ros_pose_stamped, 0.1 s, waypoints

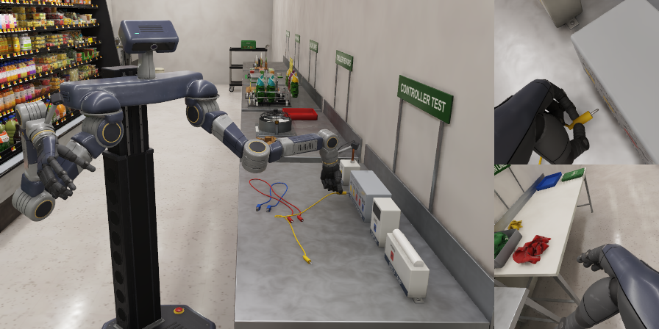R 382 -446 317, 58 52 -63, 59 -80 -10, 96, tips 15 -12 123, 21 106 124, 4 106 125, -13 107 122, -28 104 102. L 497 545 34, 44 -17 -88, 58 -70 43, 0, tips 20 -35 106, 19 -56 108, 6 -45 62, -10 -43 55, -22 -42 51. Base. Camera 1449 -968 706, -66 69 -30, 72 70 1
right_pose: {position: {x: 0.3823, y: -0.4459, z: 0.3168}, orientation: {x: -0.863, y: -0.262, z: -0.392, w: 0.180}}
right_gripper: {position: 0.0960}
right_thumb: {thumb_x: 0.0149, thumb_y: -0.0120, thumb_z: 0.1231}
right_index: {index_x: 0.0211, index_y: 0.1056, index_z: 0.1242}
right_middle: {middle_x: 0.0039, middle_y: 0.1063, middle_z: 0.1253}
right_ring: {ring_x: -0.0126, ring_y: 0.1067, ring_z: 0.1216}
right_little: {little_x: -0.0282, little_y: 0.1043, little_z: 0.1022}
left_pose: {position: {x: 0.4973, y: 0.5446, z: 0.0343}, orientation: {x: 0.903, y: 0.353, z: 0.181, w: 0.165}}
left_gripper: {position: 0.0004}
left_thumb: {thumb_x: 0.0200, thumb_y: -0.0350, thumb_z: 0.1060}
left_index: {index_x: 0.0186, index_y: -0.0556, index_z: 0.1079}
left_middle: {middle_x: 0.0062, middle_y: -0.0452, middle_z: 0.0625}
left_ring: {ring_x: -0.0104, ring_y: -0.0432, ring_z: 0.0553}
left_little: {little_x: -0.0222, little_y: -0.0423, little_z: 0.0505}
base: {forward: 0.0000, left: 0.0000, turn_left: 0.000}

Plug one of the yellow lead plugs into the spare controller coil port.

right_pose: {position: {x: 0.3825, y: -0.4464, z: 0.3167}, orientation: {x: -0.863, y: -0.262, z: -0.393, w: 0.179}}
left_pose: {position: {x: 0.5007, y: 0.5470, z: 0.0351}, orientation: {x: 0.892, y: 0.390, z: 0.163, w: 0.162}}
left_gripper: {position: 0.0000}
left_thumb: {thumb_x: 0.0214, thumb_y: -0.0471, thumb_z: 0.0993}
left_index: {index_x: 0.0206, index_y: -0.0442, index_z: 0.1013}
left_middle: {middle_x: 0.0062, middle_y: -0.0451, middle_z: 0.0617}
left_ring: {ring_x: -0.0102, ring_y: -0.0426, ring_z: 0.0553}
left_little: {little_x: -0.0213, little_y: -0.0411, little_z: 0.0511}
base: {forward: 0.0002, left: 0.0001, turn_left: -0.001}
